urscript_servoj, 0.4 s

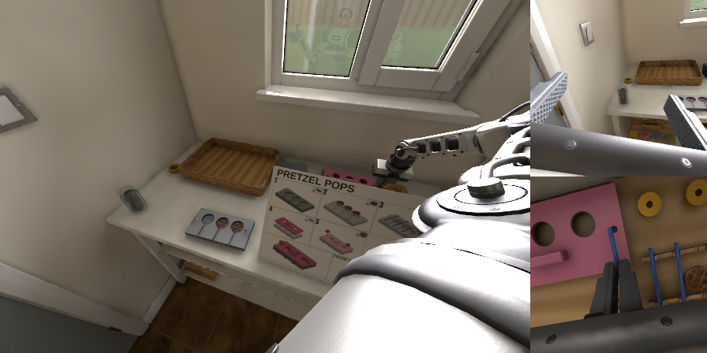R joints 46 96 -92 69 -74 36 25, 246 -716 78, 16 -23 -96, -82 -58 0, 4. L joints -5 38 64 113 114 -87 121, 339 423 423, 77 -63 -7, -61 -71 -35, 110. Torso joints 475. Base. Head -36 42. Camera 107 -49 575, 60 -44 -67, -59 -81 0
servoj([0.8082, 1.6758, -1.6045, 1.2045, -1.2949, 0.6221, 0.4381]) # right
rq_move(245) # right
servoj([-0.0907, 0.6630, 1.1150, 1.9737, 1.9819, -1.5151, 2.1119]) # left
rq_move(0) # left
set_torso([0.475])
set_base([0.000, 0.000, 0.0000])
set_head([-0.6300, 0.7334])

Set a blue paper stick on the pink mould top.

servoj([0.8725, 1.4931, -1.4534, 1.1216, -1.5385, 0.7959, 0.6369]) # right
rq_move(241) # right
set_base([0.000, 0.000, -0.0002])
